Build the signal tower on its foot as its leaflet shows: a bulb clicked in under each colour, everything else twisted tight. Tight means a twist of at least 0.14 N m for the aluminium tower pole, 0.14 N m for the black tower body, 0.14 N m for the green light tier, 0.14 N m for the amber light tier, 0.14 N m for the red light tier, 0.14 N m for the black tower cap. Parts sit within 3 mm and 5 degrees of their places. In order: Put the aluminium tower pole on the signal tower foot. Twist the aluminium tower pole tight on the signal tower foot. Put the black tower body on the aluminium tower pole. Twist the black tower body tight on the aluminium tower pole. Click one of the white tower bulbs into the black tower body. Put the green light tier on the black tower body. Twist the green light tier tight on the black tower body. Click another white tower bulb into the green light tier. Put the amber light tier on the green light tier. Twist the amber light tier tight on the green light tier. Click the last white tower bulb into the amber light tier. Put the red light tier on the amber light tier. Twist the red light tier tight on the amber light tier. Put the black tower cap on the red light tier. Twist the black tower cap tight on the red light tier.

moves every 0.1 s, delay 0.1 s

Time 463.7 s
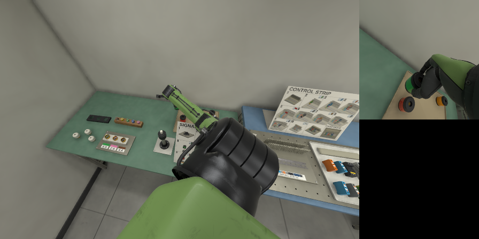C554 R493660401513599497520500598027t515518624i515575625m506545563r490542556e534616323 E448554

R476477451500490502500
R478478451500490502500
R480479450499490503500
R481479449499490503500
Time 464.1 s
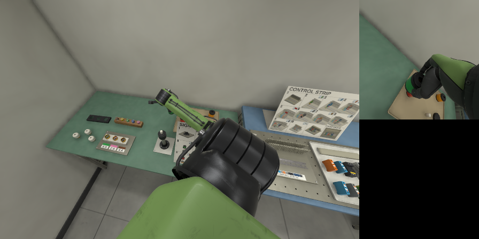C554 R484650381511599500506499600027t515518624i515575625m506545563r490542556e539620316 E448554

R482479449499489504500
R484480448499488504500
R486482447498487504500
R487486447498486504500
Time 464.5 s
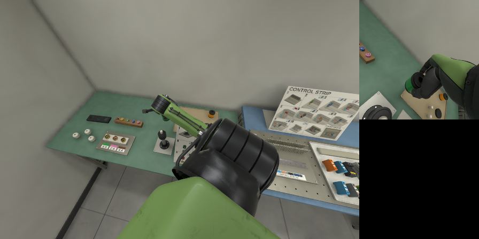C554 R478641360505600501490500600027t515518624i515575625m506545563r490542556e540625307 E448554

R489491451498486504500
R491499463498488503500
R494505477499490502500
R496507489500494501500
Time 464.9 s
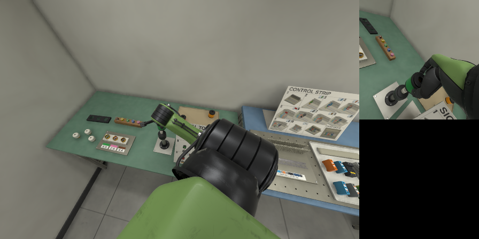C554 R474639342501600499472501596027t515518624i515575625m506545563r490542556e541629298 E448554

R498506496500497500500
R498504499500498500500
hold
hold
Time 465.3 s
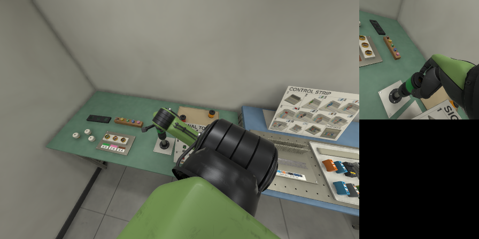C554 R474641341500600500467500594027t515518624i515575625m506545563r490542556e542629296 E448554

hold
R500500500
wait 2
R500502500
R500505500500499500500
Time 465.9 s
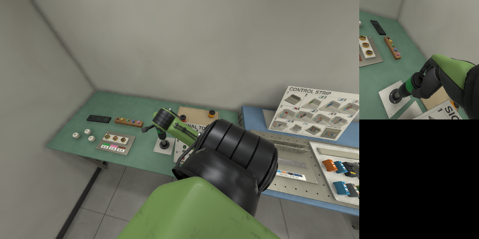C554 R474641341500600500467500594027t515518624i515575625m506545563r490542556e542629295 E448554

R500509500500498500500
R500512500500497500500
R500514499
R500513499500498500500
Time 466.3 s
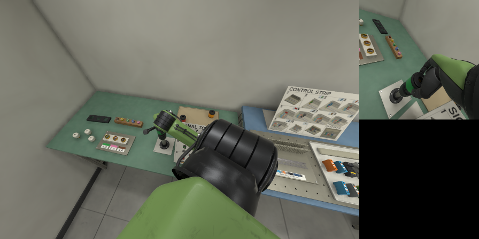C554 R474646341500600500464500593027t515518624i515575625m506545563r490542556e545629293 E448554

R500510500500498500500
R500507500
R500505500501499501500
R500505500
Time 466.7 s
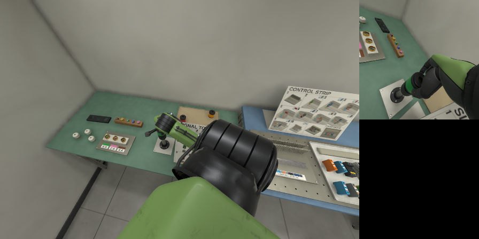C554 R474649341500600500462500593027t515518624i515575625m506545563r490542556e547629291 E448554

R500504500500499500500
R500503499
R499502499
hold
hold
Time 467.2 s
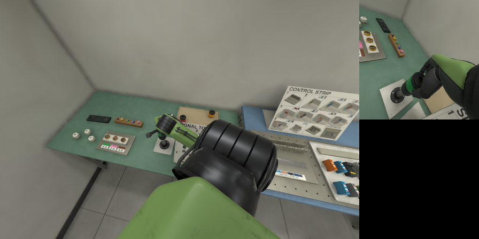C554 R473650341500600500461500592027t515518624i515575625m506545563r490542556e547629291 E448554

Rt501511498i501489498m500500501r500500501
Rt500500499i501500500m500500502
Rt500495500i501505500m500500503r500499502
Rt495496500i506504500r500499502
Rt487500501i513500500m500500502r500499503
R500500500t480506500i518494500m500500502
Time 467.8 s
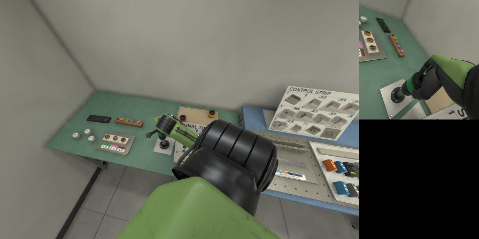C554 R473651341500600500461500592033t512514624i518579625m506545566r490541558e547629291 E448554

Rt481509500i517491500r500500502
Rt490510500i509490500m500500502
Rt501512500i500489499r500500501
Rt508515500i493486498r500500501
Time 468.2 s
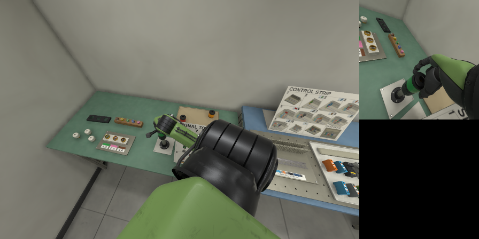C554 R474651341500600500461500592020t492522624i537570625m506545568r490541561e547629291 E448554

Rt512511501i492488498
Ri492489498m500500501
Rt512508500i491490497r500500501
Rt513509499i491490497
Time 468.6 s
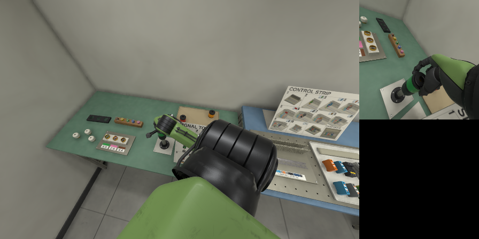C554 R473651341500600500461500592018t496524625i535569626m506545569r490541561e547629291 E448554

Rt514509498i489491496
Rt515510498i489490497
Rt515511497i488490497
Rt514513497i490488497
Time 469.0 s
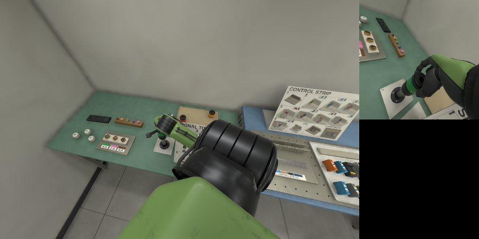C554 R474651341500600500461500592025t504519625i526573626m506545569r490541562e547629291 E448554

Rt512514497i493487498
Rt505501499i495500500
Rt502499499i497502500
Rt501496500i499504500
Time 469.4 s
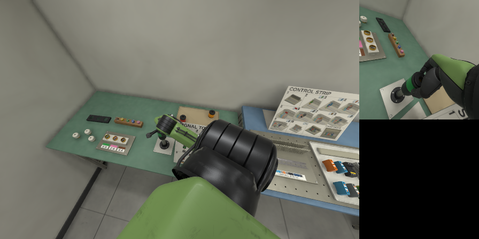C554 R474651341500600500461500592029t517516624i514576626m506545569r490541562e547629291 E448554

Rt498497500i502503500
Rt489499500i510501500
Rt480504500i518496500
R500500500t477509500i521491500
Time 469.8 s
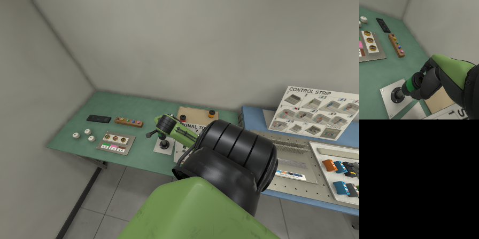C554 R474651341500600500461500592034t511513624i519579626m506545569r490541562e547629291 E448554

Rt485511500i514490500
Rt496512500i504489499
Rt506514500i495487498
Rt510515500i492486497
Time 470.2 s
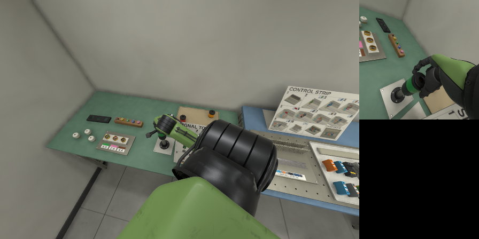C554 R474651341500600500462500592018t493523624i536568625m506545569r490541562e547629291 E448554

Rt512510501i493489498
Rt512508500i492490497
Rt513508499i491491497
Rt514509499i490491497
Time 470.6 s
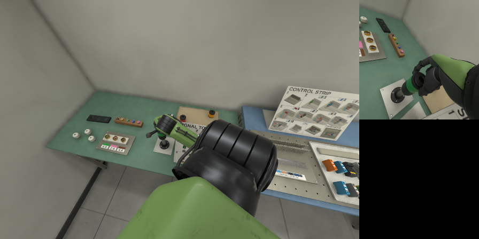C554 R473651341500600500461500592018t497523625i534569626m506545569r490541562e547629291 E448554

Rt514509498i489491497
Rt515510497i489490497
Rt515512497i489489497
Rt514513497i491488497
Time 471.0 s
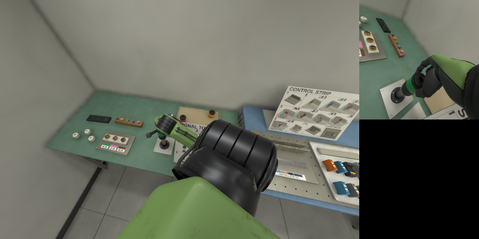C554 R474651341500600500461500592026t506518624i523574626m506545569r490541562e547629291 E448554

Rt512514498i494488498
Rt507500500i496502500
Rt506497500i497505500
Rt503496500
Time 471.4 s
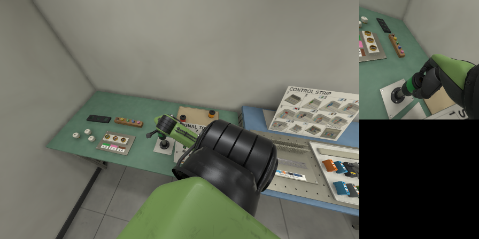C554 R473651341500600500461500592029t514517624i515576626m506545569r490541562e547629291 E448554

Rt495497500i506502500
Rt484501500i515498500
Rt478507500i522493500
Rt480510499i518491500
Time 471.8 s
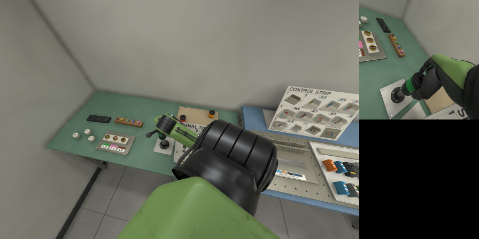C554 R473651341500600500461500592032t506514624i524578626m506545569r490541562e547629291 E448554

Rt491511500i508490500
Rt503513500i498488499
Rt510515500i493486497
Rt512511501i493489498
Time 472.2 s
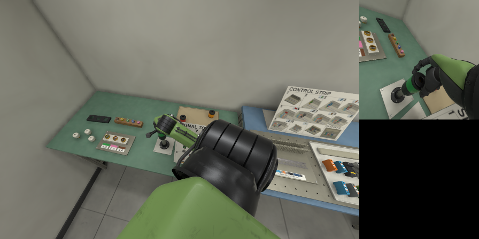C554 R474651341500600500462500592017t493525624i536568626m506545569r490541562e547629291 E448554

Rt511509500i492489497
Rt512508500i491490497
Rt514508499i490491497
Rt516508499i489492497
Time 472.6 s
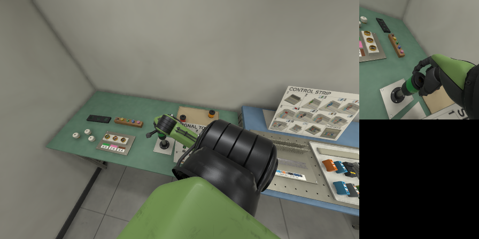C554 R473651341500600500461500592017t495525624i533569625m506545569r490541562e547629291 E448554

Rt518508498i488492497
Rt520508499i488491498
Rt521509499i489490498
Rt520511499i491489498
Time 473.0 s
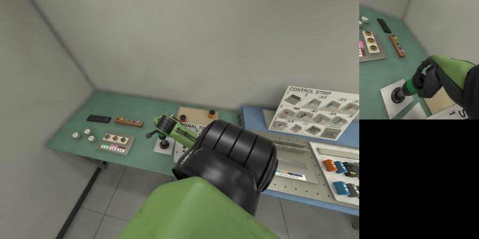C554 R473651340499600500460500592023t500521623i523573626m506545569r490541562e547630290 E448554

Rt516498501i492501500
Rt517496501i494504499
Rt511495501i495505500
Rt499496500i502503499
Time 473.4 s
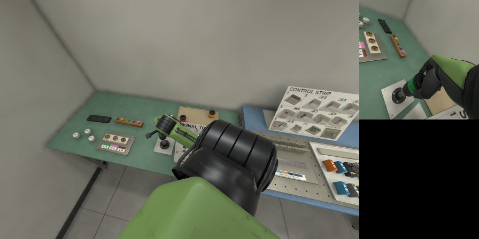C554 R473651340500600500460500592029t514517624i515577626m506545569r490541562e547630290 E448554

Rt488499500i512500500
Rt479505500i520495500
Rt478510500i520491500
Rt487511500i512490500
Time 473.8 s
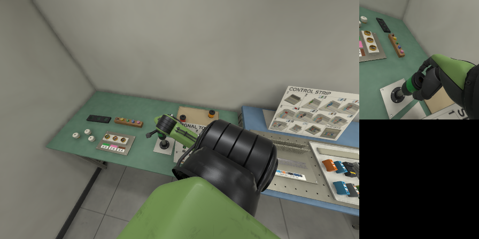C554 R474651341500600500461500592030t501515624i529577626m506545569r490541562e547629291 E448554

R500500500t499512500i502489499
Rt507514500i494487498
Rt510514500i492486498
Rt511509501i492489498
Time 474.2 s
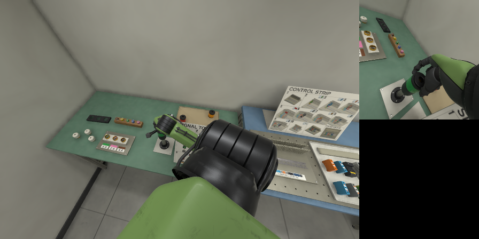C554 R473651341500600500462500592016t494525624i536568625m506545569r490541562e547629291 E448554

Rt512508500i492490497
Rt514508500i491491497
Rt516508499i490491497
Rt518508499i489492497
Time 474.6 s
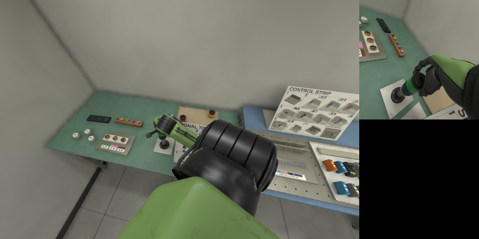C554 R473651340499600500461500592018t496524623i531570625m506545569r490541562e547629290 E448554

Rt519508498i488491497
R501499501t520509498i488490497
Rt521510499i490489498
hold
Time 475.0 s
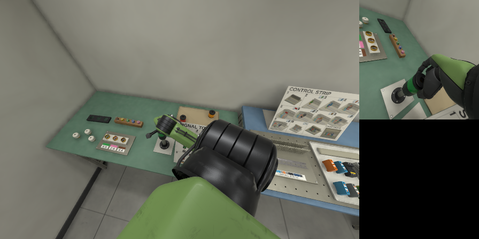C554 R473651340499600500460500592025t500519622i520573625m506545569r490541562e547630290 E448554

Rt516508500i495492499
Rt517500501i495500499
Rt517494502i495506500
hold
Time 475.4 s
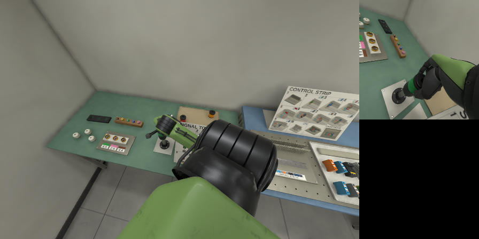C554 R473651340500600500460500592029t514517624i515577625m506545569r490541562e547630290 E448554

Rt502497500
Rt499498500i500501500
Rt498499500i501500500
Rt501500500i501500500
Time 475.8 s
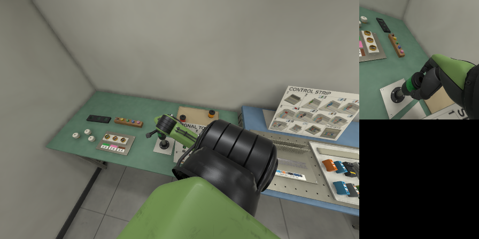C554 R473651341500600500461500592034t516513624i514580626m506545569r490541562e547629291 E448554

Rt500501500m500499503r500500501
R500500500t500501500m500499505r500499504
Rt499500500
R499495499502498500500t499499500i501501499
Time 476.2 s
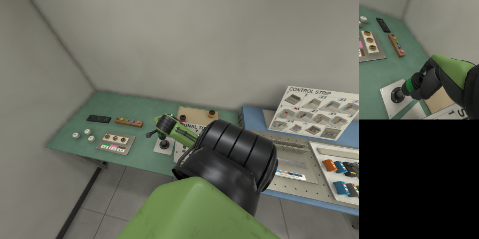C554 R473651341500600500461500592033t516514624i515580626m506544573r490540565e547629291 E448554

R499485499505494499500
R501478499507491499500
R501479499509490501500i500501500
R504483502511490502500t500508500i500492500
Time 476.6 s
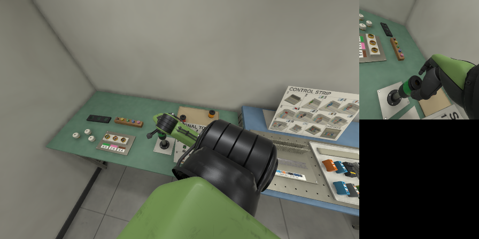C554 R474643341500600509452492587034t515513624i516581625m506544574r490540566e550628293 E448554

R506485507513489502500t500502500i500498500
R507487511514488502500t500507500i500494500m500500499r500500499
R507489515514487501500i500496500m500500501r500499500
R507491518513486501500i500496500r500500501
